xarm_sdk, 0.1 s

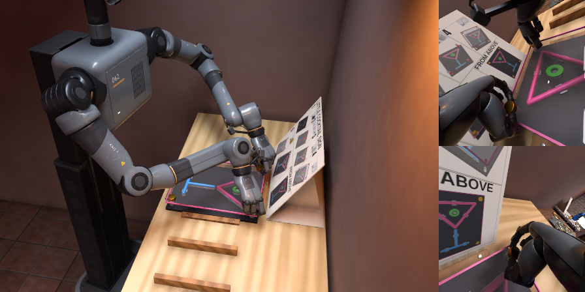R 555 -3 37, 0 2 -100, 68 -74 -1, 7, tips 17 30 107, 26 64 108, 6 44 65, -13 41 58. L 518 213 36, -1 1 -100, -85 53 1, 9, tips 17 -28 107, 25 -63 108, 6 -44 66, -13 -40 59. Base. Camera 797 -938 1006, -29 75 -59, 93 37 1
right.set_servo_cartesian([555.3, -3.4, 36.9, -179.4, -0.7, 42.5])
right.set_gripper_position(66)
right.move_thumb(16.9, 30.1, 106.9)
right.move_index(25.5, 64.0, 108.4)
right.move_middle(5.6, 44.0, 65.0)
right.move_ring(-13.4, 41.1, 58.0)
left.set_servo_cartesian([517.9, 213.2, 36.0, 179.2, 0.0, -121.8])
left.set_gripper_position(78)
left.move_thumb(17.0, -28.0, 106.9)
left.move_index(25.4, -62.6, 107.8)
left.move_middle(5.6, -44.2, 66.1)
left.move_ring(-13.3, -40.3, 58.6)
base.move(0.0, 0.0, 0.0)

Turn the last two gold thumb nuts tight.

right.set_servo_cartesian([554.6, -4.6, 37.7, -179.9, -0.5, 34.5])
right.set_gripper_position(40)
right.move_thumb(16.9, 31.1, 106.9)
right.move_index(25.5, 64.0, 107.4)
right.move_middle(5.6, 44.0, 67.0)
right.move_ring(-13.4, 40.1, 59.0)
left.set_servo_cartesian([520.4, 213.0, 35.8, 179.6, -0.3, -129.8])
left.set_gripper_position(57)
left.move_thumb(16.0, -28.0, 106.9)
left.move_index(25.4, -62.6, 108.8)
left.move_middle(5.6, -44.1, 68.0)
left.move_ring(-13.2, -41.1, 59.1)
base.move(-0.1, 0.0, -0.1)
